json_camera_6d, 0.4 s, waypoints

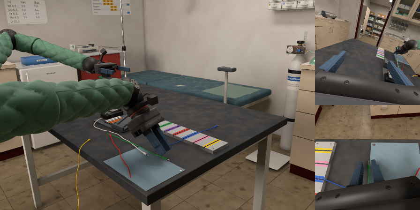R 20 130 786, 56 82 -11, -54 26 -80, 22. L -187 -169 1321, 82 21 -53, -57 21 -80, 110. Camera 391, -3 -96 -29
{"right": {"position": [0.020, 0.130, 0.786], "rotation": [0.628, -0.509, -0.589, -0.540, 0.260, -0.801], "gripper": 0.022}, "left": {"position": [-0.187, -0.169, 1.321], "rotation": [0.058, -0.955, -0.290, -0.566, 0.208, -0.798], "gripper": 0.110}}

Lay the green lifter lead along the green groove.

{"right": {"position": [0.024, 0.151, 0.790], "rotation": [0.628, -0.513, -0.586, -0.538, 0.258, -0.803], "gripper": 0.022}, "left": {"position": [-0.187, -0.170, 1.321], "rotation": [0.056, -0.955, -0.291, -0.566, 0.210, -0.797], "gripper": 0.110}}
